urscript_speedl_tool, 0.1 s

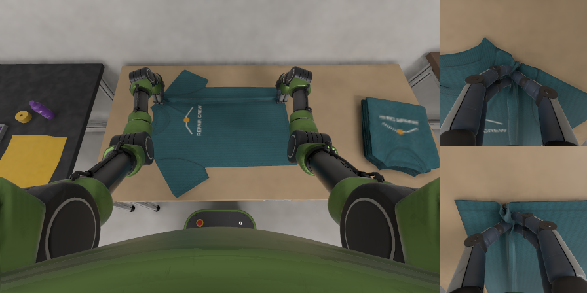R 303 821 629, -1 100 -1, 11 -1 -99, 0, tips 0 -11 145, 12 4 146, -12 5 147. L -299 821 629, 0 100 0, 13 0 99, 0, tips 0 6 146, 12 -11 147, -12 -10 146. Base. Head 0 66. Camera 840, 0 91 40, 100 0 0

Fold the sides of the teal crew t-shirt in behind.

speedl(in_tool([0.000, -0.011, -0.071, 0.08, 0.01, 0.00]), a=5) # right
rq_move(255) # right
set_thumb([0.000, 0.000, 0.000]) # right
set_index([0.000, 0.000, 0.000]) # right
set_middle([0.000, 0.000, 0.000]) # right
speedl(in_tool([0.002, 0.013, -0.069, -0.10, 0.02, 0.00]), a=5) # left
rq_move(255) # left
set_thumb([0.000, 0.000, 0.000]) # left
set_index([0.000, 0.000, 0.000]) # left
set_middle([0.000, 0.000, 0.000]) # left
set_base([0.000, 0.000, 0.00])
set_head([0.00, 0.00])
